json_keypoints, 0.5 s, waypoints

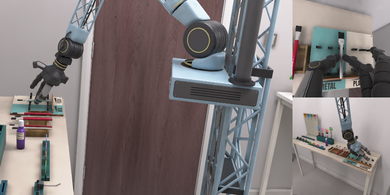R 740 -162 754, 49 -4 -87, 27 -94 20, 5, tips 0 -15 175, 30 95 176, 0 13 177, -30 95 176. Camera 203 1550 1310, 3 -96 -28, -99 -7 11
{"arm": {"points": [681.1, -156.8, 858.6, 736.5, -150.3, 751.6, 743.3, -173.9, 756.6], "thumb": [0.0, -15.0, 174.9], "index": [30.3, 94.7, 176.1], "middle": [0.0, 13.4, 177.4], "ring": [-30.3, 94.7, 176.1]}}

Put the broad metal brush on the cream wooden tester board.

{"arm": {"points": [675.3, -157.2, 849.5, 732.0, -148.0, 743.1, 739.8, -176.6, 749.1], "thumb": [0.0, -18.7, 175.2], "index": [30.3, 95.2, 176.0], "middle": [0.0, 15.8, 176.9], "ring": [-30.3, 95.2, 176.0]}}
